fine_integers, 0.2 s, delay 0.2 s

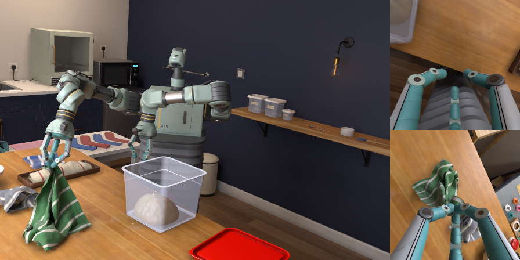R 712 -371 1101, 47 -13 -87, -17 -98 5, 0, tips 0 -9 146, 4 3 143, -6 6 144. L 372 -115 1036, 9 -9 -99, 13 -99 11, 37, tips 0 27 147, 23 -14 147, -23 -13 146. Base. Camera 1942 76 1579, -97 1 -25, -1 100 9
71204,-37097,110098,29402,-2368,7629,0,0,-923,14559,446,278,14303,-648,550,14449,37188,-11458,103609,30317,2073,1244,3729,0,2666,14665,2291,-1363,14660,-2303,-1333,14646,0,0,0

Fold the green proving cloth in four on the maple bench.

68631,-34701,118227,29338,-2279,6670,0,0,-65,14130,-245,-134,13886,321,-154,13835,37006,-12288,104907,29426,2881,2234,3938,0,2732,14665,2361,-1335,14659,-2312,-1353,14641,-1,2,0
